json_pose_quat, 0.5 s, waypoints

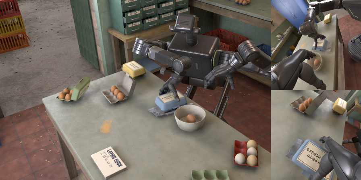R 544 46 46, 36 20 -91, -45 -82 -35, 96, tips 14 -36 106, 22 129 107, 4 130 108, -12 131 104, -31 125 84. L 529 301 193, 0 0 -100, -17 99 0, 96, tips 15 12 123, 21 -105 125, 4 -106 126, -13 -107 122, -28 -104 102. Camera 1728 624 944, -71 -47 -53, -51 85 -8
{"right": {"position": [0.544, 0.046, 0.046], "rotation": [0.146, -0.943, 0.261, -0.149], "gripper": 0.096, "thumb": [0.014, -0.036, 0.106], "index": [0.022, 0.129, 0.107], "middle": [0.004, 0.130, 0.108], "ring": [-0.012, 0.131, 0.104], "little": [-0.031, 0.125, 0.084]}, "left": {"position": [0.529, 0.301, 0.193], "rotation": [0.001, -0.086, 0.996, -0.002], "gripper": 0.096, "thumb": [0.015, 0.012, 0.123], "index": [0.021, -0.105, 0.125], "middle": [0.004, -0.106, 0.126], "ring": [-0.013, -0.107, 0.122], "little": [-0.028, -0.104, 0.102]}}

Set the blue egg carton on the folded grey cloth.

{"right": {"position": [0.544, 0.046, 0.068], "thumb": [0.015, -0.036, 0.106], "index": [0.021, 0.129, 0.107], "middle": [0.004, 0.131, 0.109], "ring": [-0.012, 0.131, 0.105], "little": [-0.030, 0.125, 0.084]}, "left": {"index": [0.021, -0.106, 0.125], "middle": [0.004, -0.105, 0.126]}}
